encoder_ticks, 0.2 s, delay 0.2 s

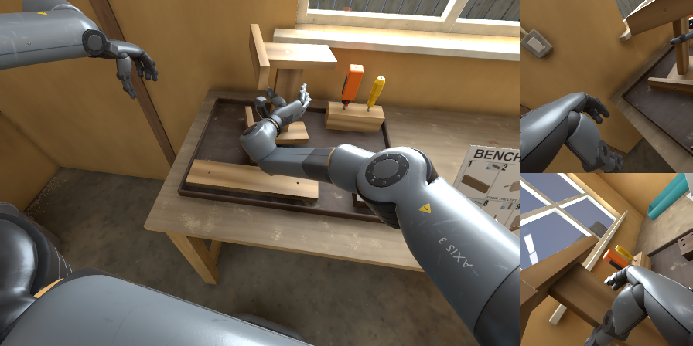R joints 81 -4 -118 44 15 -75 -137, 739 125 1040, 92 39 -1, 39 -92 -9, 96, tips 18 -9 123, 29 103 125, 6 105 125, -18 106 121. L joints 82 105 -93 104 93 -38 18, 581 490 1094, 1 0 -100, -100 2 -1, 67, tips 17 -5 123, 27 -89 124, 6 -88 125, -16 -88 121. Torso joints 719. Base. Camera 121 21 1465, 57 17 -80, 29 -96 0
2974,2007,703,2553,2214,1192,487,96,18,-9,123,29,103,125,6,105,125,-18,106,121,2980,3246,989,3235,3107,1612,2248,67,17,-5,123,27,-89,124,6,-88,125,-16,-88,121,719,0,0,2048

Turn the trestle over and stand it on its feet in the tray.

2954,2052,766,2629,2145,1145,470,93,17,-8,123,29,101,125,6,102,125,-18,102,121,2981,3247,990,3235,3106,1610,2248,67,17,-5,123,27,-88,124,6,-88,124,-17,-88,121,719,0,0,2048
